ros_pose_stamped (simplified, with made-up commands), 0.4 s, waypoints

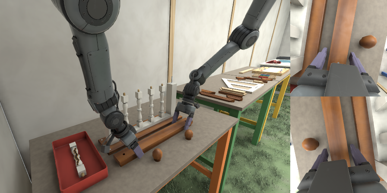R 315 -66 28, -1 42 -91, 100 1 0, 74. L 316 249 29, 0 -42 -91, -100 0 0, 74. Base. Camera -111 524 451, 74 -59 -33, -63 -78 -2
right_pose: {position: {x: 0.3152, y: -0.0662, z: 0.0280}, orientation: {x: -0.688, y: -0.692, z: -0.152, w: 0.155}}
right_gripper: {position: 0.0738}
left_pose: {position: {x: 0.3155, y: 0.2486, z: 0.0289}, orientation: {x: 0.692, y: -0.690, z: 0.153, w: 0.151}}
left_gripper: {position: 0.0738}
base: {forward: 0.0000, left: 0.0000, turn_left: 0.000}

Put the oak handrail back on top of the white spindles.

right_pose: {position: {x: 0.3156, y: -0.0656, z: 0.0286}, orientation: {x: -0.691, y: -0.689, z: -0.152, w: 0.155}}
right_gripper: {position: 0.0338}
left_pose: {position: {x: 0.3154, y: 0.2488, z: 0.0284}, orientation: {x: 0.692, y: -0.690, z: 0.152, w: 0.150}}
left_gripper: {position: 0.0338}
base: {forward: 0.0000, left: -0.0001, turn_left: 0.000}
